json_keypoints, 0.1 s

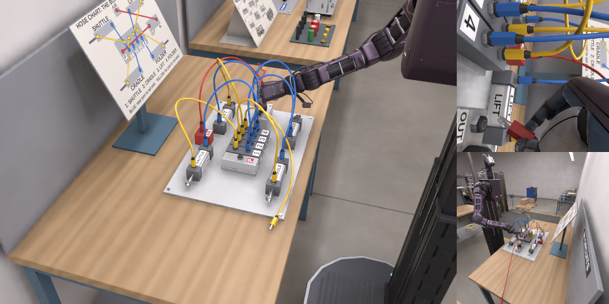R 527 -213 974, 60 -42 -68, 67 73 14, 3, tips 14 29 104, 13 51 105, 6 38 52, -9 37 46, -19 36 42. Base. Camera 230 1082 1839, 23 -73 -64, -95 -30 -1
{"arm": {"points": [455.1, -162.5, 1054.6, 519.8, -221.6, 971.9, 535.1, -205.1, 975.1], "thumb": [13.6, 29.1, 104.1], "index": [13.1, 50.8, 104.8], "middle": [5.5, 38.0, 52.1], "ring": [-8.6, 36.6, 46.4], "little": [-18.6, 35.7, 42.2]}, "base": [0.0, 0.0, 0.000]}

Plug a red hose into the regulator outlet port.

{"arm": {"points": [454.8, -163.0, 1054.4, 520.4, -221.2, 971.8, 533.8, -206.7, 974.7], "thumb": [13.9, 42.3, 99.6], "index": [15.1, 38.7, 100.6], "middle": [5.5, 38.0, 52.2], "ring": [-8.7, 36.0, 46.9], "little": [-18.3, 35.8, 42.3]}, "base": [0.0, -0.2, 0.000]}
